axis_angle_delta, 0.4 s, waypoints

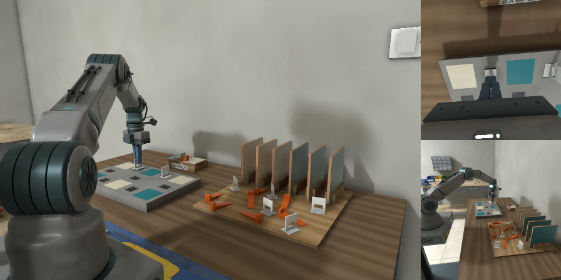R 579 439 888, 0 0 -100, 0 -100 0, 2. Base. Camera -132 -457 1202, 78 59 -21, 60 -80 -2

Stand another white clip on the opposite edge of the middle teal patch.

position: 0.0 0.1 -0.7; gripper: 0.0
base: 0.0 0.0 0.0
